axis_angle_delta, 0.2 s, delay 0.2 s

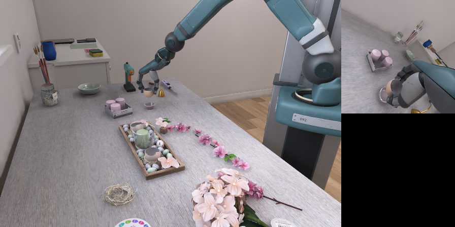R 58 -614 87, 0 0 -100, -2 -100 0, 41, tips 15 17 124, 21 74 126, 4 73 126. Camera 944 -112 451, -83 -37 -42, -41 91 0

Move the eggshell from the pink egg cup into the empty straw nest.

position: 7.5 2.9 4.0; rotation: -0.02 0.00 1.00 6.9; gripper: 2.6; thumb: 0.0 0.5 -0.1; index: 0.0 -0.2 -0.1; middle: 0.0 -0.2 0.0
